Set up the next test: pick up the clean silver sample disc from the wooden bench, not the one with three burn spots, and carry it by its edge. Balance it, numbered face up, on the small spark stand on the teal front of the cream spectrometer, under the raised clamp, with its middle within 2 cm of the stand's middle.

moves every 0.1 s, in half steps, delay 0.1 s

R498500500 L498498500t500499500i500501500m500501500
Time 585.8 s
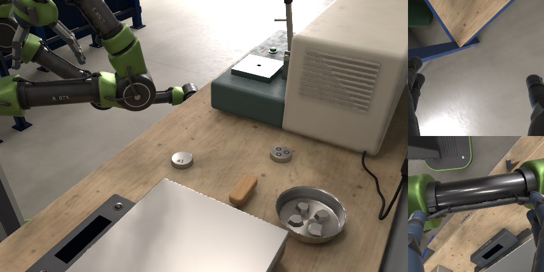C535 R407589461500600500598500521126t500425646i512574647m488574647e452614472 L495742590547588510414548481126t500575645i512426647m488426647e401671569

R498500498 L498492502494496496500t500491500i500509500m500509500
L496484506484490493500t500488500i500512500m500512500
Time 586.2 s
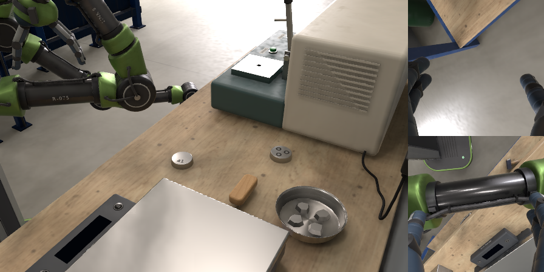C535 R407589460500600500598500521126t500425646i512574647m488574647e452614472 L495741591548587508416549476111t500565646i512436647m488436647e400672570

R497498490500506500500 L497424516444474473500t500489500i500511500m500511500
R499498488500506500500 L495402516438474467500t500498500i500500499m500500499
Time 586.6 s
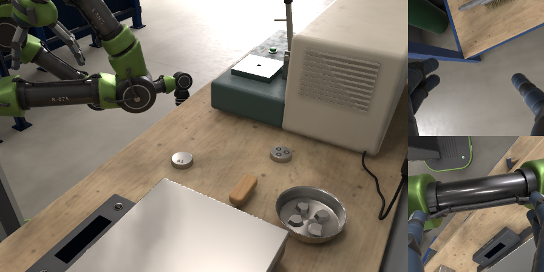C535 R407589459500600500598500518126t500425646i512574647m488574647e452614469 L495729593561579491429549450094t500556646i512445647m488445647e394675576

R499500482500510502500 L488356497444492459500t500497499i500505500m500505500
R499500480500512502500 L483350489450498459500t500491500i500508500m500508500
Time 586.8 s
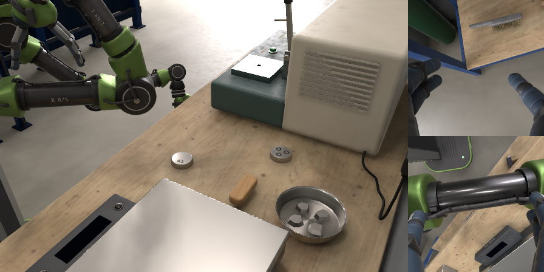C535 R407589458499600500599501516126t500425646i512574647m488574647e453613467 L495718593569570481437547438085t500551646i512449647m488449647e390678578

R499500478500512502500 L477348479454504459500t500478498i500517499m500517499
R499498478500512500500 L472348469458508460500t500501500i500499500m500499500
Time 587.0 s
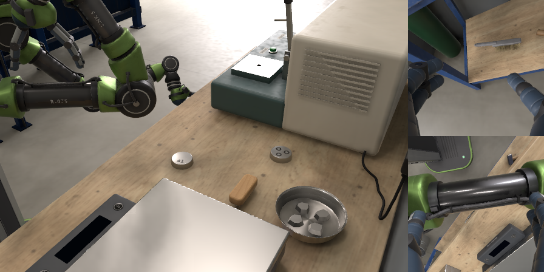C535 R407589456499600500599501512126t500425646i512574647m488574647e453614464 L494706592577558473442545432076t500546646i512453647m488453647e386680580

R499498476500514500500 L466350460464512462500t500509500
R499498476500514500500 L463350452468516464500
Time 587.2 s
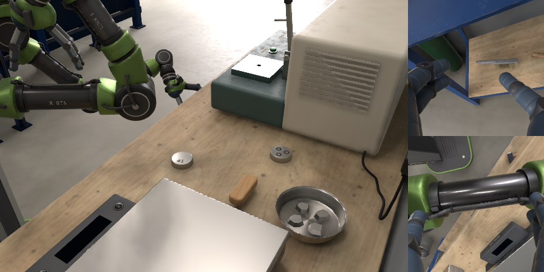C535 R407589455499600500600501509126t500425646i512574647m488574647e454614461 L492693589582546466446543428069t500543646i512456647m488456647e383681580

R499498476500514502500 L461356438472520465500
R499498476500514502500 L458360428476524465500
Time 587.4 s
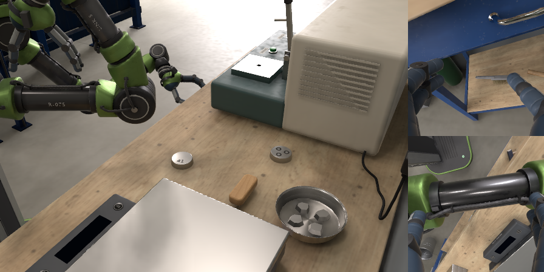C535 R407589453498600500600502505126t500425646i512574647m488574647e454614457 L489681585584535459447542426082t500550646i512451647m488451647e381682580

R499500476500514502500 L457368416480526469500
R497500476500516500500 L457374406484528471500
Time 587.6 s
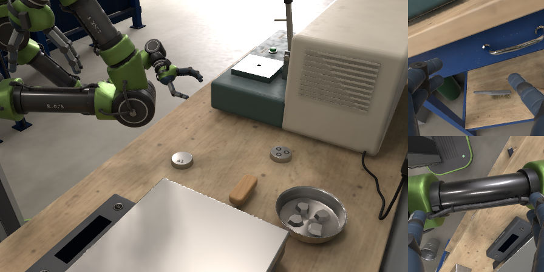C535 R407589451498600500600502501126t500425646i512574647m488574647e455614453 L486670579584524452446542427083t500551646i512450647m488450647e380683580

R497500476500514500500 L460382396487530475500
R497498476500514500500 L462390384489532477500
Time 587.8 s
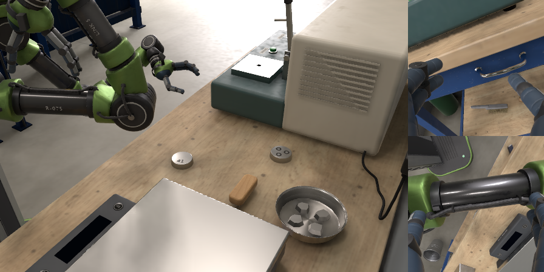C535 R407589449498600500600502497126t500425646i512574647m488574647e455614449 L482660572582516445444543429083t500551646i512450647m488450647e379684579

R497498476500514500500 L467402374491532480500
R497498478500514500500 L472412365495532484500
